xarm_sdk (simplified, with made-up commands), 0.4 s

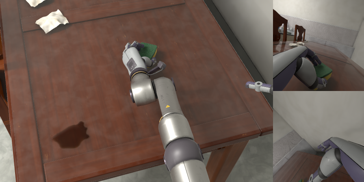R 443 -181 1053, 93 18 -31, 17 -98 -4, 106, tips 16 -12 136, 28 115 137, 6 116 138, -18 116 134. L 856 -60 801, 45 -71 -54, -89 -35 -29, 51, tips 17 -14 137, 25 -80 138, 6 -84 139, -14 -81 134. Camera 77 416 1760, 53 -30 -79, -47 -88 2
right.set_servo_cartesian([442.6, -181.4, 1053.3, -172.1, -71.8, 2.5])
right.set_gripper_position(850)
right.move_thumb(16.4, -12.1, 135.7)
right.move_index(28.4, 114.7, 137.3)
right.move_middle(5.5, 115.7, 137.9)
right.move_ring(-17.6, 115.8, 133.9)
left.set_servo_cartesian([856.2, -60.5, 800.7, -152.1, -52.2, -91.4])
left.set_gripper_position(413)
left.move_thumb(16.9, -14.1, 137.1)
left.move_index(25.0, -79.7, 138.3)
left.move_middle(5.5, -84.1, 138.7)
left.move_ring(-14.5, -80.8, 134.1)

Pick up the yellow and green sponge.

left.set_servo_cartesian([842.7, -42.3, 817.1, -152.2, -52.2, -90.4])
left.set_gripper_position(247)
left.move_thumb(17.0, -21.8, 136.2)
left.move_index(24.8, -75.2, 137.6)
left.move_middle(5.5, -79.4, 138.0)
left.move_ring(-14.2, -74.1, 133.5)
